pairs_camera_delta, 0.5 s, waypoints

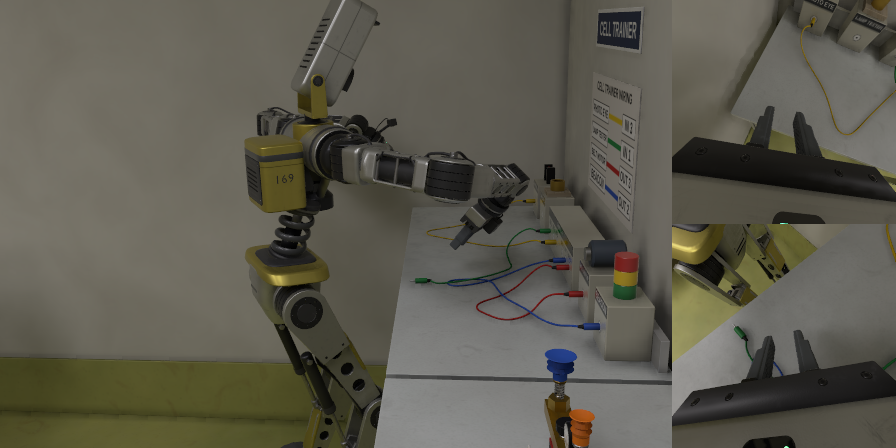R 297 42 1694, -47 67 57, 58 -26 77, 28. L 221 -168 2204, 75 63 19, 2 27 -96, 28. Base. Camera 600, -5 -96 -27

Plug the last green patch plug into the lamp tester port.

R: position x=-48 y=+33 z=-38 rotation rx=-1.5 ry=-27.6 rz=-7.7 | L: position x=+0 y=+0 z=+0 | base forward=+0 left=+0 turn_left=+0.0
